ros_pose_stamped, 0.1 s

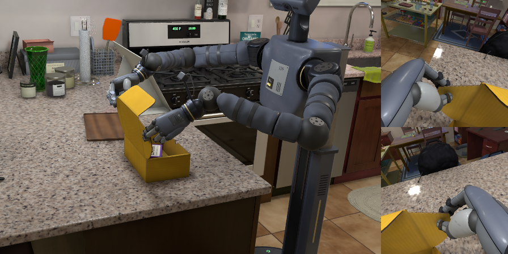R 700 -128 189, 32 64 -70, 90 -45 -1, 0, tips 15 37 124, 23 50 125, 6 53 125, -10 40 63, -21 39 57. L 681 202 190, 39 -59 -71, -83 -55 0, 0, tips 15 -37 124, 24 -50 126, 7 -53 124, -10 -41 57, -21 -40 52. Base. Camera 1084 1506 735, -36 -86 -35, -93 36 6
right_pose: {position: {x: 0.7000, y: -0.1280, z: 0.1891}, orientation: {x: -0.784, y: -0.484, z: -0.329, w: 0.206}}
right_gripper: {position: 0.0000}
right_thumb: {thumb_x: 0.0147, thumb_y: 0.0373, thumb_z: 0.1242}
right_index: {index_x: 0.0234, index_y: 0.0505, index_z: 0.1254}
right_middle: {middle_x: 0.0058, middle_y: 0.0532, middle_z: 0.1251}
right_ring: {ring_x: -0.0097, ring_y: 0.0401, ring_z: 0.0628}
right_little: {little_x: -0.0213, little_y: 0.0389, little_z: 0.0566}
left_pose: {position: {x: 0.6806, y: 0.2020, z: 0.1898}, orientation: {x: 0.815, y: -0.435, z: 0.337, w: 0.183}}
left_gripper: {position: 0.0000}
left_thumb: {thumb_x: 0.0150, thumb_y: -0.0369, thumb_z: 0.1241}
left_index: {index_x: 0.0237, index_y: -0.0504, index_z: 0.1255}
left_middle: {middle_x: 0.0066, middle_y: -0.0529, middle_z: 0.1245}
left_ring: {ring_x: -0.0097, ring_y: -0.0409, ring_z: 0.0572}
left_little: {little_x: -0.0212, little_y: -0.0402, little_z: 0.0520}
base: {forward: 0.0000, left: 0.0000, turn_left: 0.000}

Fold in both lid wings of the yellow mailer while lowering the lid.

right_pose: {position: {x: 0.7011, y: -0.1285, z: 0.1886}, orientation: {x: -0.785, y: -0.483, z: -0.329, w: 0.203}}
right_gripper: {position: 0.0005}
right_thumb: {thumb_x: 0.0170, thumb_y: 0.0574, thumb_z: 0.1165}
right_index: {index_x: 0.0212, index_y: 0.0410, index_z: 0.1216}
right_middle: {middle_x: 0.0054, middle_y: 0.0464, middle_z: 0.1217}
right_ring: {ring_x: -0.0098, ring_y: 0.0403, ring_z: 0.0606}
right_little: {little_x: -0.0202, little_y: 0.0394, little_z: 0.0551}
left_pose: {position: {x: 0.6812, y: 0.2022, z: 0.1893}, orientation: {x: 0.815, y: -0.434, z: 0.338, w: 0.181}}
left_thumb: {thumb_x: 0.0172, thumb_y: -0.0569, thumb_z: 0.1160}
left_index: {index_x: 0.0212, index_y: -0.0416, index_z: 0.1219}
left_middle: {middle_x: 0.0054, middle_y: -0.0456, middle_z: 0.1208}
left_ring: {ring_x: -0.0098, ring_y: -0.0414, ring_z: 0.0567}
left_little: {little_x: -0.0208, little_y: -0.0402, little_z: 0.0520}
